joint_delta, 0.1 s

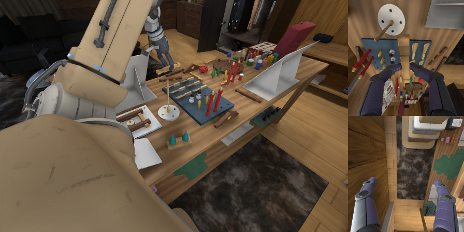R joints 147 15 -120 99 -71 50 77, 366 -177 304, 0 0 -100, 0 100 0, 126, tips 0 -74 146, 0 74 147. L joints 134 18 109 79 66 25 84, 410 602 236, 34 2 -94, -7 100 0, 12, tips 0 14 145, 0 -15 146. Torso joints 439. Base. Head 55 45. Camera 70 69 536, 40 58 -71, 82 -57 0

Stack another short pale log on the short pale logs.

R499499499497500500498500 L499500501498499501502488t500486494i500521491 B466500500
